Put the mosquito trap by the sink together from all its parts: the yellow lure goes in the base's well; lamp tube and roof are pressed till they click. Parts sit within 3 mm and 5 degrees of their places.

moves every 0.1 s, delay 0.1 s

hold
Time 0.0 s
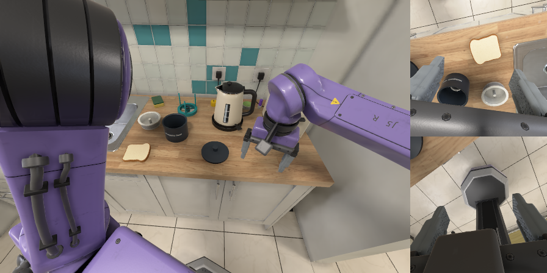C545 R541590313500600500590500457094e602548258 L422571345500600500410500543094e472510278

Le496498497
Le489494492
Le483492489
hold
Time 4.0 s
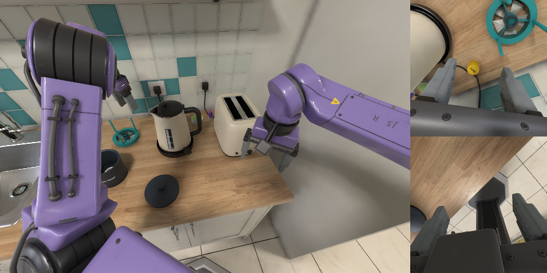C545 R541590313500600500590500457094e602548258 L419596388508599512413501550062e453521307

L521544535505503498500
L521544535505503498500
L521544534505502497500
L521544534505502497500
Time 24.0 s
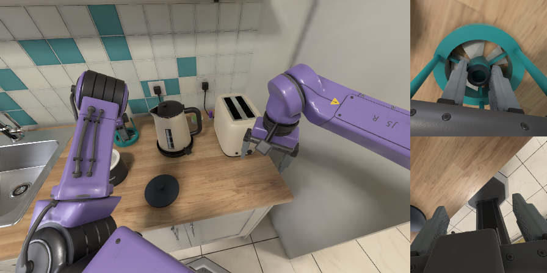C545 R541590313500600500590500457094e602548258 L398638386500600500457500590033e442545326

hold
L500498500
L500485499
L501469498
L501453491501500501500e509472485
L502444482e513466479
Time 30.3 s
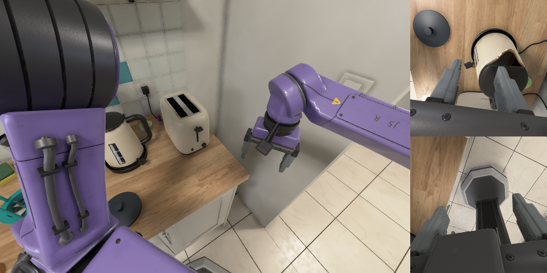C545 R541590313500600500590500457094e602548257 L402568334500600500457501590048e468510282

B499500438
B499500447
R499500500 B499500458
B499500471
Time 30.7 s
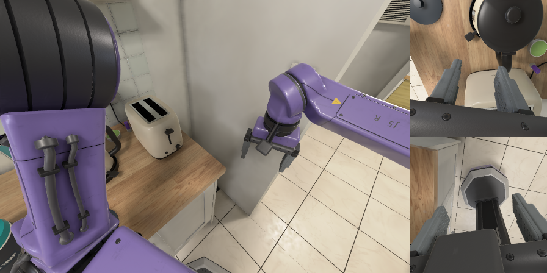C545 R541590313500600500590500457094e602548257 L402568334500600500457500590048e468510282

L498500499 B499500485
R498500501
hold
hold
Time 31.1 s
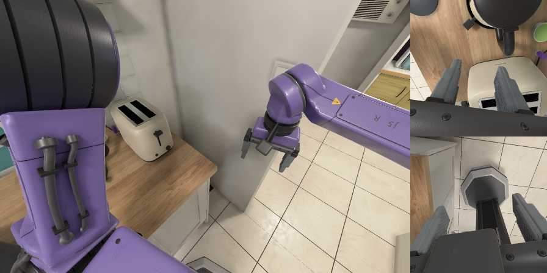C545 R541590313500600500590500457094e602548258 L402568334500600500457500590048e468510282

hold
hold
L497503512501501498500
L493507525502501496500
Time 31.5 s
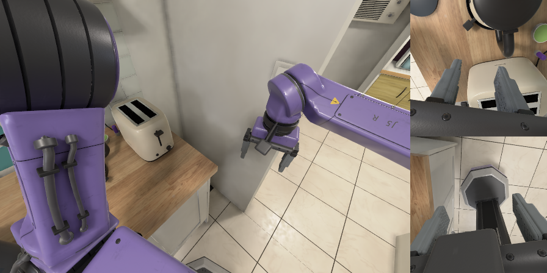C545 R541590313500600500590500457094e602548258 L402568333500600500457500590048e468510282

L488513539503502493500
L486515547503502492500
L485516551504503491500e457509532
L486516553504503491500e456513533
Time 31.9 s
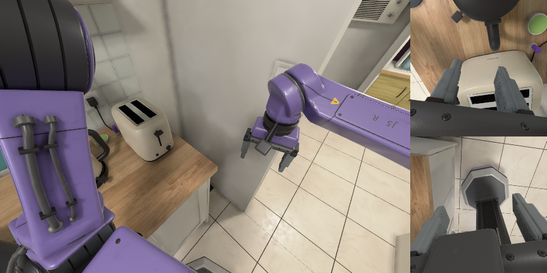C545 R541590313500600500590500457094e602548258 L399572345508600502459501591048e458510289

L486516553505503491500e455517532
L486516553505502491500e453522531
L485516552505502491500e453527530
L485517552505502491500
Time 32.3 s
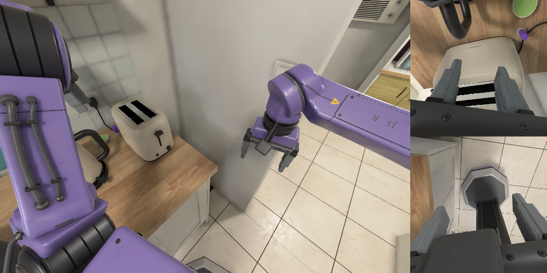C545 R541590313500600500590500457094e602548258 L393577364519598506463502593048e441516300

L485520552505503491500
L486524550505502491500
L488532543504502492500
L489539536503501494500
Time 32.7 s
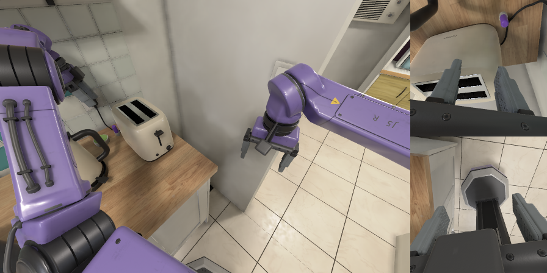C545 R541590313500600500590500457094e602548258 L388584382530595510466501594048e423529311

L492547525
L495550515
L498546507
L500536503e505511507
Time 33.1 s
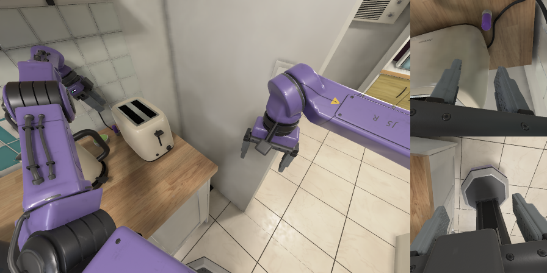C545 R541590313500600500590500457094e602548257 L385600392536593511467501594048e415546318

L500522501
hold
hold
L500500499
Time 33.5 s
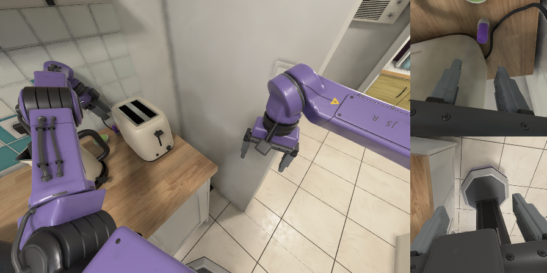C545 R541590313500600500590500457094e602548258 L385610393536593512467501594048e415549320

hold
hold
L500509500501503500500
L500519501501505500500
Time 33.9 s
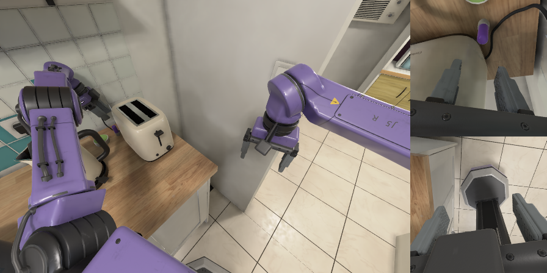C545 R541590313500600500590500457094e602548258 L385610393535593512467500594048e416549320

L500525500
L500524500500502500500
L500522500
L500521500
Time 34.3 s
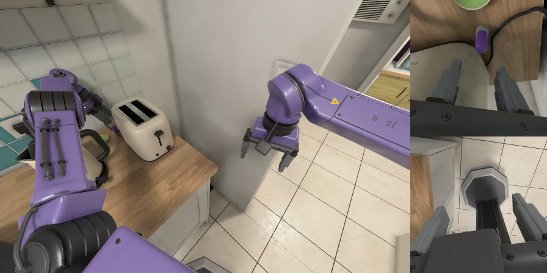C545 R541590313500600500590500457094e602548258 L385618393536593511471500596048e415553321

L500521500
L500521500
L500522500
L500521500
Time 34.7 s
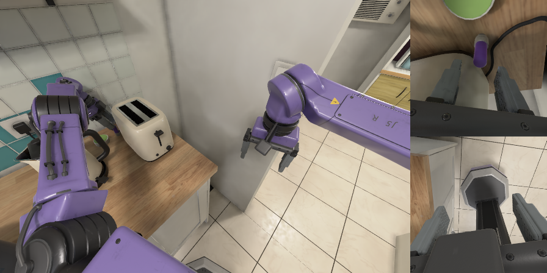C545 R541590313500600500590500457094e602548258 L385625393536593511472500596048e415556322

L500521500
L500519500
L500513500
L500506499
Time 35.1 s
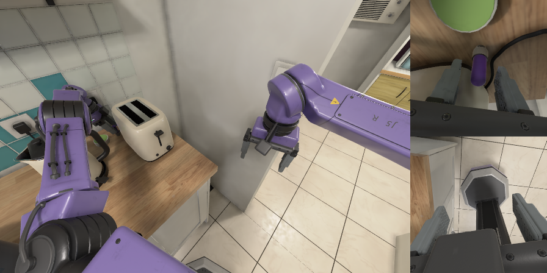C545 R541590313500600500590500457094e602548258 L385633393536593511472500596048e414560323

hold
hold
hold
hold
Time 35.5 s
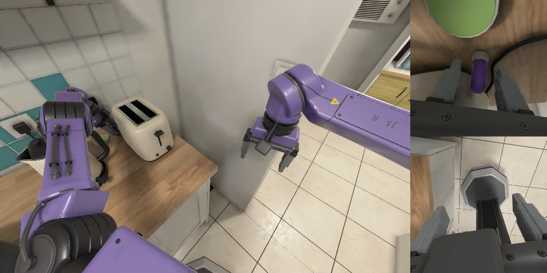C545 R541590313500600500590500457094e602548258 L385635393536593511471500596048e414561323

hold
L500499500500500500460
L500499500500500500460
L500499500500500500469
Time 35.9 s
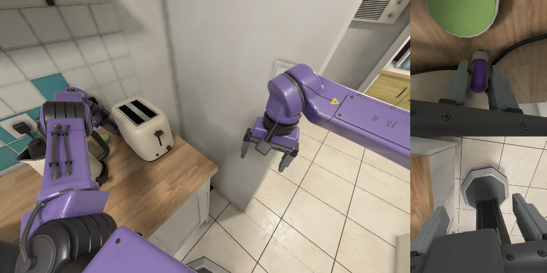C545 R541590313500600500590500457094e602548258 L385634393536593511471500596020e414560323

L500501500
L500496500
L500487500e504494500
L500479500
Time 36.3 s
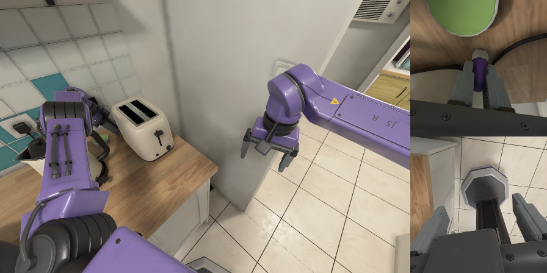C545 R541590313500600500590500457094e602548258 L385634393536593511471500596018e414560323

L501474500
L501474499
L500474499
L500474500
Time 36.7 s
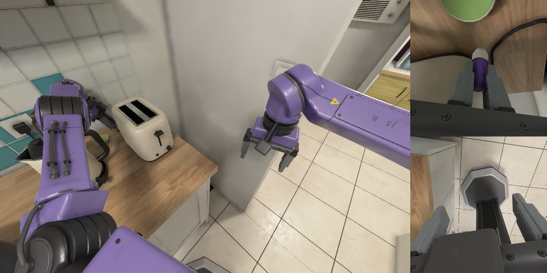C545 R541590313500600500590500457094e602548258 L385625393536593511471500596018e415556322

L500474500
L500474500
L500474500
L501470500
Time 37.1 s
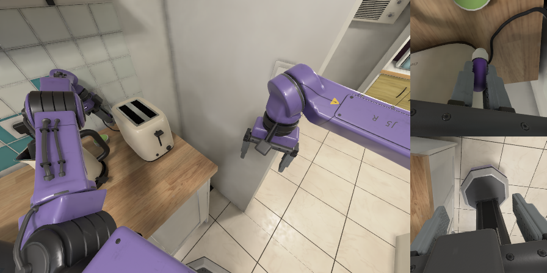C545 R541590313500600500590500457094e602548258 L385616393536593511471500596018e415552321

L501464499
L501459500
L500460499
L500469499
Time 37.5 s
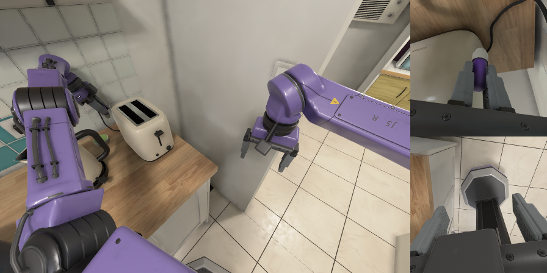C545 R541590313500600500590500457094e602548258 L385603393536593511471500596018e414549319

L500483499
L500494500
hold
hold
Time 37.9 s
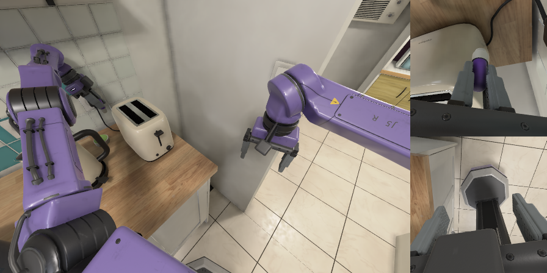C545 R541590313500600500590500457094e602548258 L385597393536593511471500596018e413548318

hold
B499500503
B494500512
B487500526
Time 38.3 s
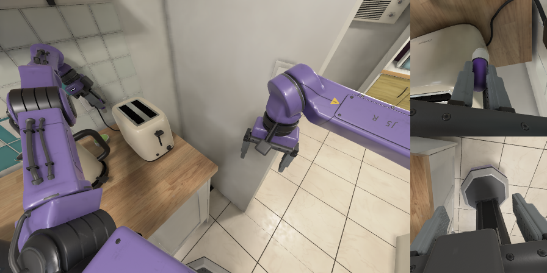C545 R540590313500600500590500457094e602548257 L385597393536593511471500596018e413549318

R497499498 L497500497 B480499539
L495499496 B475499550
L495499496 B470498559
R499499499 B466498566
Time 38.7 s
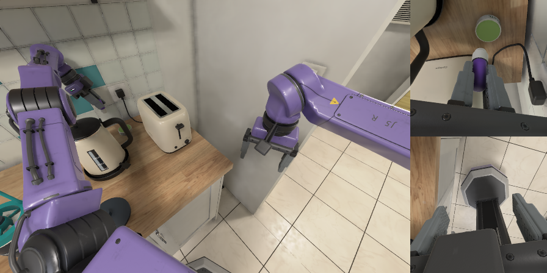C545 R540590313500600500590500457094e604548257 L385597393536593511471500596018e416549321

B463498572
L500498498 B462498574
B462497576
B464498574
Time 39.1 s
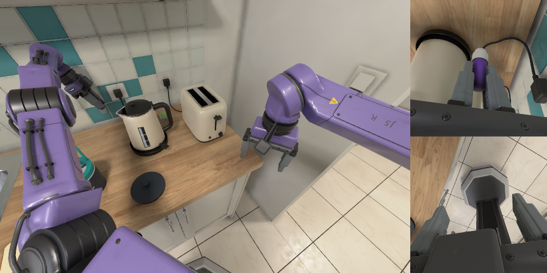C545 R540590313500600500590500457094e604548256 L384597393536593511471500596018e416549322

B466498568
B470498560
L504499501500500501500 B474499551
B480499538
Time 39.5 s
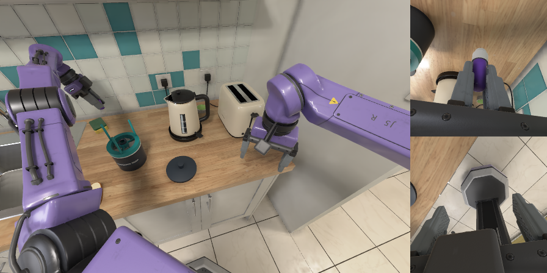C545 R540590313500600500590500457094e604548257 L384597393536592511471500596018e415549321

B487499526
R503501501 L503500502 B494500514
L504500503
hold
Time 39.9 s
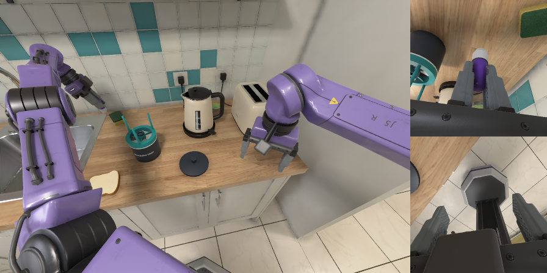C545 R541590313501600500590500457094e602548258 L385597393536593511471499596018e413548318

hold
L500500499
R499499498
hold
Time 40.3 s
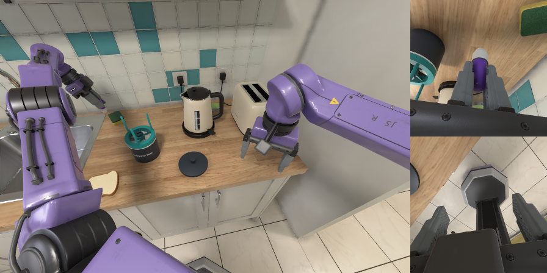C545 R540590313500600500590500457094e602548258 L385597393536593511471500596018e413548318

hold
hold
hold
hold
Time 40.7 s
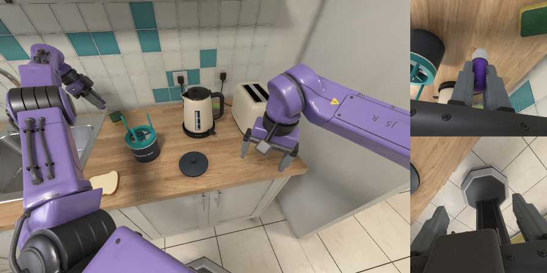C545 R540590313500600500590500457094e602548258 L385597393536593511471500596018e413548318

L508491494500504500500
L518482488500508500500
L529472482500513500500
L536467477500516500500
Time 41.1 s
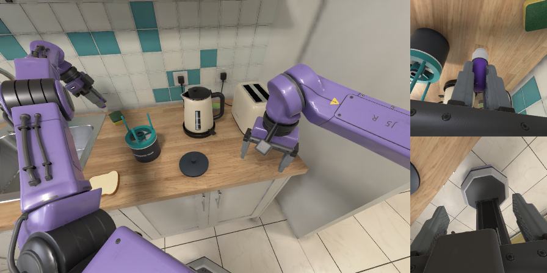C545 R541590313500600500590500457094e602548257 L389593391536593509477499597018e415544316

L539464475500517500500
L539465474499517500500
L540468473499518500500e527467480
L542472472499518500500e528469479
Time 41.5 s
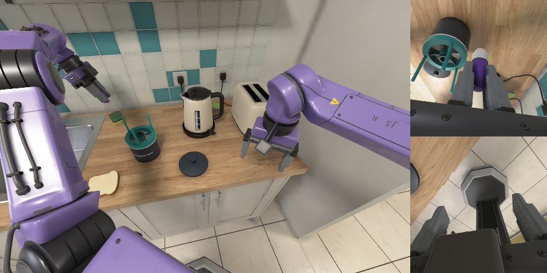C545 R540590313500600500590500457094e602548258 L402581383537593502497499600018e423529310

L545477471499518500500e530471477
L547484470499518500500e529473476
L548495469499518499500e530477477
L546506471499517499500
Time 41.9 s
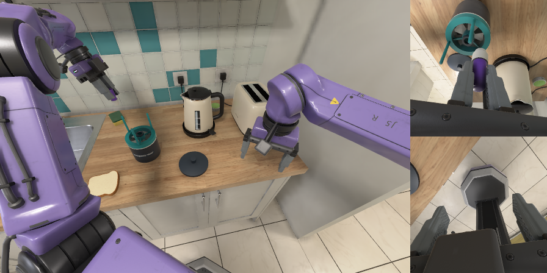C545 R540590313500600500590500457094e602548258 L418574372536593493519499598018e434518302

L538514476499515499500
L528516482499512500500
L517512489
L507506495500503500500
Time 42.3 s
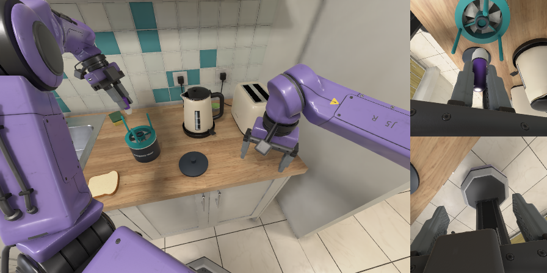C545 R540590313500600500590500457094e602548258 L431578364535593486536500593018e443512296

hold
hold
hold
L501512500
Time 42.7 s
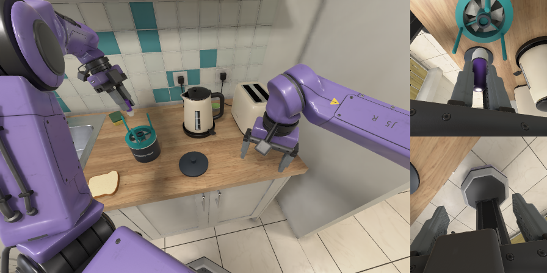C545 R540590313500600500590500457094e602548258 L432579363535593486537500593018e444512295

L501525500e505505508
L500536500e506507511
L499539501e506508513
L499539500e504508513
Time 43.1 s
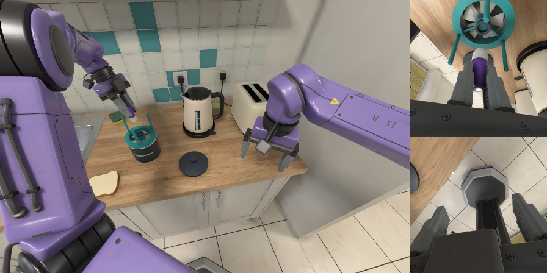C545 R540590313500600500590500457094e602548258 L432588364535593486537500593018e445513297

L500537500e503508513
L500530499e502507510
L500523499e501505508
L500517500e501504506
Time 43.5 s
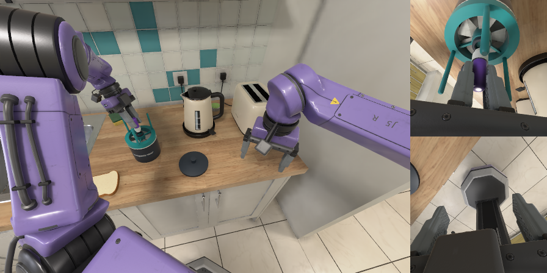C545 R540590313500600500590500457094e602548258 L432600363535593486537500593018e447516301

L500513500
L500508500
hold
hold
